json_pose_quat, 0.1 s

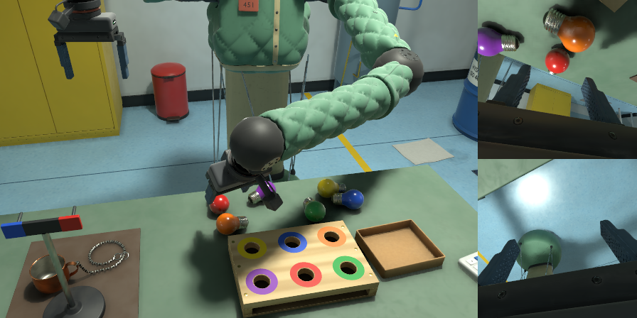R 692 -386 1077, 0 0 -100, 0 -100 0, 110. L 867 -103 886, -47 -26 -85, 48 -88 0, 70. Camera 1513 -75 1396, -83 0 -55, 0 100 0
{"right": {"position": [0.692, -0.386, 1.077], "rotation": [0.001, -1.000, 0.000, 0.001], "gripper": 0.110}, "left": {"position": [0.867, -0.103, 0.886], "rotation": [0.069, 0.931, 0.237, -0.269], "gripper": 0.070}}

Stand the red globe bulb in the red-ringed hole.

{"left": {"position": [0.862, -0.106, 0.875], "rotation": [0.069, 0.931, 0.238, -0.269]}}
